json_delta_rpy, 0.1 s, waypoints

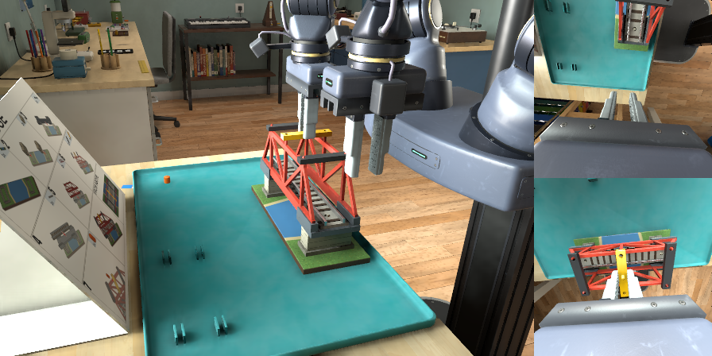R 377 3 191, 0 0 -100, -1 -100 0, 15. L 397 245 225, 1 0 -100, -100 0 -1, 22. Base. Camera 667 700 444, -27 -87 -42, -96 29 1

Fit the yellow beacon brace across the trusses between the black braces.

{"right": {"position": {"x": 0.2, "y": 0.0, "z": -10.0}, "rotation": {"roll": 0.1, "pitch": -0.1, "yaw": 0.5}, "grip": 0.00}, "left": {"position": {"x": 0.0, "y": -0.1, "z": -0.4}, "rotation": {"roll": -0.1, "pitch": 0.4, "yaw": 0.1}}, "base": {"forward": 0.5, "left": 0.8, "turn_left": 0.0}}
